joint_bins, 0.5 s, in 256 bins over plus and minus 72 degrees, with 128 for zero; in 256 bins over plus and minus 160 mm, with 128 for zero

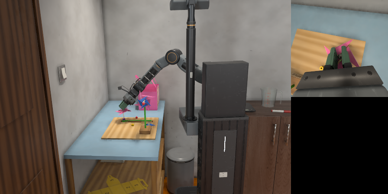R joints -65 47 89 -102 -26 -106, 247 594 124, -15 68 -71, 97 23 1, 15. Torso joints 528. Base. Camera -1595 467 700, 96 -2 -27, -3 -100 -3

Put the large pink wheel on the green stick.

131 128 136 164 118 90 0 128 128 128 128
